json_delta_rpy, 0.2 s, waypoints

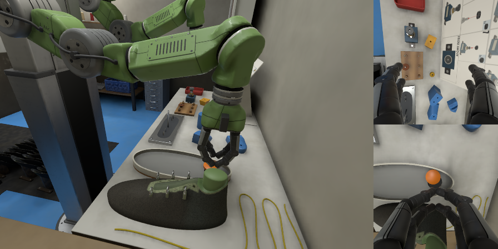R 497 -233 79, 0 0 -100, 100 0 0, 0, tips 19 -6 147, 18 7 147, -18 6 147, -18 -8 147. L 412 228 194, 25 18 -95, 97 0 25, 126, tips 18 74 147, 18 -74 147, -18 -74 147, -18 74 147. Base. Camera 466 -583 349, -12 87 -47, 98 17 7

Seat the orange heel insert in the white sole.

{"right": {"position": {"x": -1.5, "y": 4.8, "z": -4.0}, "rotation": {"roll": -4.4, "pitch": 0.1, "yaw": 0.0}, "thumb": {"thumb_x": 0.0, "thumb_y": 8.3, "thumb_z": -4.1}, "index": {"index_x": 0.0, "index_y": -12.0, "index_z": -5.6}, "middle": {"middle_x": 0.0, "middle_y": -11.9, "middle_z": -5.6}, "ring": {"ring_x": 0.0, "ring_y": 11.9, "ring_z": -5.6}}, "left": {"position": {"x": 0.2, "y": -0.1, "z": -0.1}}, "base": {"forward": -0.2, "left": 0.1, "turn_left": 0.0}}
